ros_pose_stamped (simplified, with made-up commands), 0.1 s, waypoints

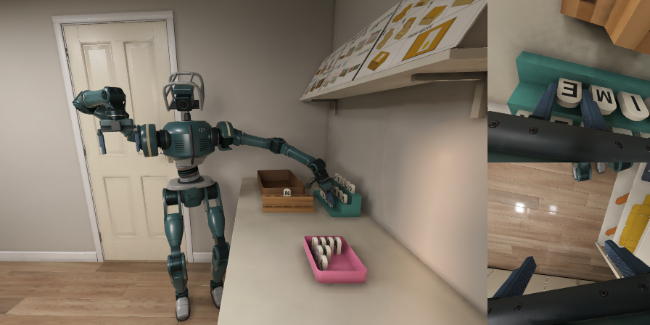R 372 -303 1187, 0 0 -100, 0 100 0, 110. L 480 661 853, 14 35 -93, -93 37 0, 37. Base. Camera 1361 -141 1315, -92 33 -21, 34 94 -2
right_pose: {position: {x: 0.3724, y: -0.3031, z: 1.1867}, orientation: {x: 0.000, y: -1.000, z: -0.001, w: 0.000}}
right_gripper: {position: 0.1100}
left_pose: {position: {x: 0.4802, y: 0.6611, z: 0.8530}, orientation: {x: -0.552, y: 0.812, z: 0.106, w: 0.157}}
left_gripper: {position: 0.0374}
base: {forward: 0.0000, left: 0.0000, turn_left: 0.000}

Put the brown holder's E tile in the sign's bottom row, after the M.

right_pose: {position: {x: 0.3724, y: -0.3032, z: 1.1870}, orientation: {x: 0.000, y: -1.000, z: -0.001, w: 0.000}}
left_pose: {position: {x: 0.4803, y: 0.6610, z: 0.8526}, orientation: {x: -0.556, y: 0.809, z: 0.107, w: 0.157}}
left_gripper: {position: 0.0408}
